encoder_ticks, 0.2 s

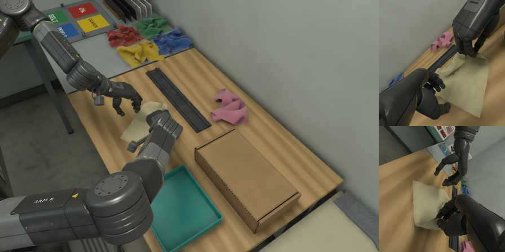R joints 115 34 -126 93 -35 26 111, 535 -67 77, 25 11 -96, 6 99 13, 0, tips 14 45 122, 22 57 125, 4 56 125, -13 51 122, -28 53 110. L joints 117 32 -117 117 59 -62 89, 488 81 87, 4 0 -100, -99 13 -4, 34, tips 14 -22 124, 21 -72 125, 4 -71 125, -13 -71 122, -27 -74 109. Torso joints 255. Base. Camera 278 -645 841, 35 55 -76, 84 -54 0
3361,2437,609,3107,1645,2345,3316,0,14,45,122,22,57,125,4,56,125,-13,51,122,-28,53,110,3377,2412,715,3378,2715,1340,3062,34,14,-22,124,21,-72,125,4,-71,125,-13,-71,122,-27,-74,109,255,0,0,2048

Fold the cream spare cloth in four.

3361,2437,609,3107,1645,2345,3316,0,17,59,116,20,45,121,4,51,123,-13,51,122,-28,53,110,3351,2375,718,3391,2680,1275,3175,35,15,-22,124,21,-72,125,4,-72,125,-13,-72,122,-28,-74,109,255,0,0,2048
